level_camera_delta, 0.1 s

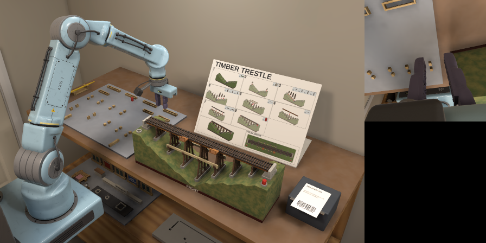R -101 721 1220, 1 100 0, 79 0 -61, 24. Base. Camera 851, -1 55 83, 100 2 0

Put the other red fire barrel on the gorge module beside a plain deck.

R471513543500500500500 B500500500
